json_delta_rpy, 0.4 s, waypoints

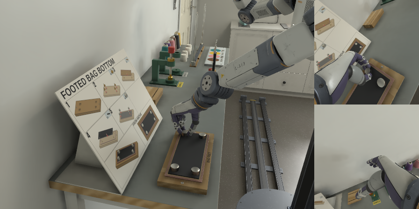R 544 -362 459, 49 65 -57, 75 -65 -11, 96, tips 15 -12 123, 21 106 124, 4 106 125, -13 107 122, -28 104 102. L 524 241 42, 0 0 -100, -77 63 0, 14, tips 15 -33 124, 23 -61 125, 7 -62 125, -10 -43 56, -22 -42 51. Base. Camera 576 1036 515, 5 -90 -43, -100 -6 2

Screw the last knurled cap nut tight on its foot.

{"right": {"position": {"x": 0.3, "y": -0.1, "z": -0.3}, "rotation": {"roll": 0.0, "pitch": 0.0, "yaw": 0.1}}, "left": {"position": {"x": 1.5, "y": 0.5, "z": 0.0}, "rotation": {"roll": 0.1, "pitch": -0.1, "yaw": -9.9}, "grip": 0.00, "thumb": {"thumb_x": -2.0, "thumb_y": -9.9, "thumb_z": -3.0}, "index": {"index_x": 0.0, "index_y": 3.0, "index_z": -1.0}, "middle": {"middle_x": -0.2, "middle_y": 7.5, "middle_z": -2.7}, "ring": {"ring_x": -0.4, "ring_y": -0.6, "ring_z": -0.3}, "little": {"little_x": 0.7, "little_y": 0.7, "little_z": 0.7}}}
